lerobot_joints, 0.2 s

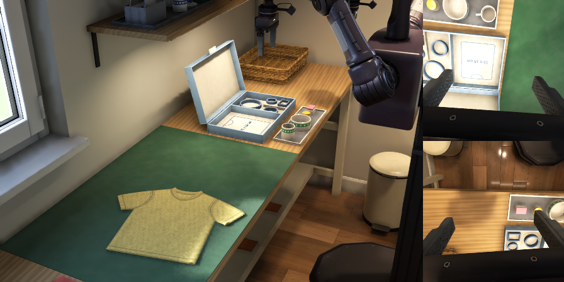R joints 24 143 -10 121 -80 51 104, 296 -422 325, -1 0 -100, -10 99 0, 110. L joints 147 -10 -132 66 -73 72 153, 503 -18 375, 0 0 -100, 0 100 0, 110. Torso joints 675. Base. Camera -147 1720 954, 40 -79 -46, -90 -44 -2
{"right_j1.pos": 23.7, "right_j2.pos": 142.7, "right_j3.pos": -9.7, "right_j4.pos": 121.0, "right_j5.pos": -79.5, "right_j6.pos": 51.4, "right_j7.pos": 103.7, "right_grip.pos": 100, "left_j1.pos": 147.5, "left_j2.pos": -9.9, "left_j3.pos": -132.5, "left_j4.pos": 65.9, "left_j5.pos": -73.2, "left_j6.pos": 71.8, "left_j7.pos": 153.4, "left_grip.pos": 100, "t1.pos": 674.6, "forward.pos": 0.0, "left.pos": 0.0, "turn_left.pos": 0.0}

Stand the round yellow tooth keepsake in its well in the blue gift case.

{"right_j1.pos": 19.9, "right_j2.pos": 141.4, "right_j3.pos": -7.2, "right_j4.pos": 120.9, "right_j5.pos": -76.7, "right_j6.pos": 49.7, "right_j7.pos": 100.6, "right_grip.pos": 100, "left_j1.pos": 147.5, "left_j2.pos": -9.8, "left_j3.pos": -132.4, "left_j4.pos": 66.0, "left_j5.pos": -73.2, "left_j6.pos": 71.7, "left_j7.pos": 153.5, "left_grip.pos": 100, "t1.pos": 675.1, "forward.pos": 0.0, "left.pos": 0.0, "turn_left.pos": 0.0}
